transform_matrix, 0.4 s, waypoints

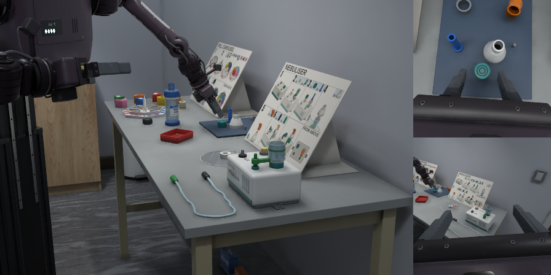R 465 -216 1157, 24 97 -7, 94 -22 26, 110. L 180 707 865, 34 37 -86, 74 -68 0, 56. Base. Camera 1159 -995 1312, -50 82 -27, 86 51 -1
right matrix: -0.239 0.940 0.243 0.465 0.130 -0.217 0.967 -0.216 0.962 0.263 -0.071 1.157; gripper: 0.110
left matrix: 0.584 0.736 0.343 0.180 0.635 -0.677 0.371 0.707 0.505 0.001 -0.863 0.865; gripper: 0.056
base: 0.000 0.000 0.000

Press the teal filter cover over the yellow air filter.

right matrix: -0.240 0.940 0.244 0.465 0.130 -0.218 0.967 -0.216 0.962 0.264 -0.069 1.157
left matrix: 0.584 0.736 0.343 0.181 0.635 -0.677 0.371 0.706 0.505 0.001 -0.863 0.864
